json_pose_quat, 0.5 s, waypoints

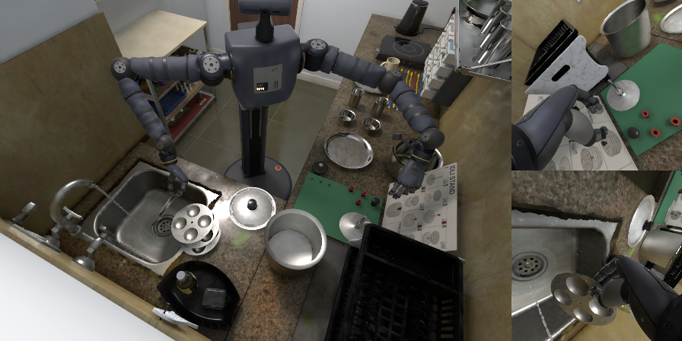R 381 -491 74, 60 -53 -59, 27 84 -48, 0, tips 16 42 123, 21 54 125, 4 51 125, -12 50 121, -27 57 108. L 655 361 194, 0 0 -100, -70 71 0, 34, tips 15 -22 124, 24 -71 125, 6 -71 125, -10 -40 66, -21 -39 59. Base. Camera 1012 -303 1028, -56 16 -81, 26 96 1
{"right": {"position": [0.381, -0.491, 0.074], "rotation": [0.351, 0.040, 0.891, -0.284], "gripper": 0.000, "thumb": [0.016, 0.042, 0.123], "index": [0.021, 0.054, 0.125], "middle": [0.004, 0.051, 0.125], "ring": [-0.012, 0.050, 0.121], "little": [-0.027, 0.057, 0.108]}, "left": {"position": [0.655, 0.361, 0.194], "rotation": [0.000, -0.379, 0.925, -0.001], "gripper": 0.034, "thumb": [0.015, -0.022, 0.124], "index": [0.024, -0.071, 0.125], "middle": [0.006, -0.071, 0.125], "ring": [-0.010, -0.040, 0.066], "little": [-0.021, -0.039, 0.059]}, "base": [0.000, 0.000, 0.000]}

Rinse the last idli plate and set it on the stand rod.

{"right": {"position": [0.381, -0.450, 0.105], "rotation": [0.401, -0.070, 0.818, -0.406], "thumb": [0.022, 0.081, 0.098], "index": [0.019, 0.030, 0.112], "middle": [0.005, 0.039, 0.119], "ring": [-0.012, 0.046, 0.118], "little": [-0.027, 0.058, 0.108]}, "left": {"position": [0.655, 0.360, 0.194], "rotation": [-0.001, -0.379, 0.925, 0.000], "thumb": [0.015, -0.023, 0.124], "little": [-0.020, -0.039, 0.059]}}
